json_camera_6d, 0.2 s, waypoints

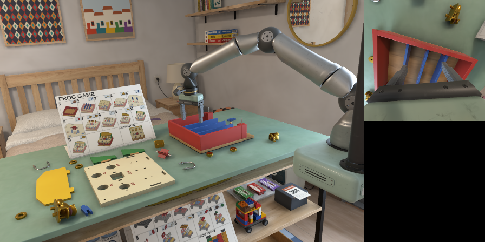R 48 -10 1323, 7 95 30, -77 -14 62, 90. Base. Camera 502, -7 -95 -29
{"arm": {"position": [0.048, -0.010, 1.323], "rotation": [-0.629, 0.272, -0.728, -0.775, -0.139, 0.617], "gripper": 0.090}, "base": [0.000, 0.000, 0.000]}

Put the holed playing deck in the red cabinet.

{"arm": {"position": [0.035, 0.001, 1.290], "rotation": [-0.462, 0.295, -0.837, -0.885, -0.083, 0.459], "gripper": 0.090}, "base": [0.000, 0.000, 0.000]}
